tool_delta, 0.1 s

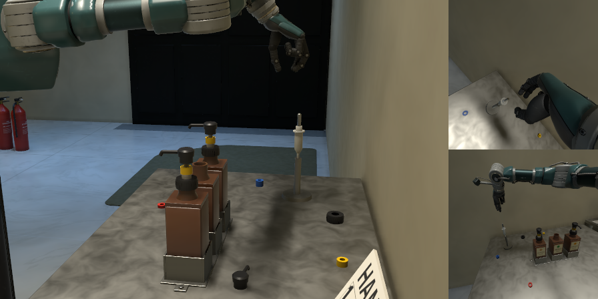R 163 142 1333, -1 100 0, 99 1 15, 29, tips 15 25 124, 24 68 125, 6 68 125, -10 40 66, -21 39 60. Base. Camera 506, 0 27 96, 100 0 0

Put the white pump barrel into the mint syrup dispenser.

R499521550499500516501t500500500i500501500m500500500r500500499l500500500 B500500500
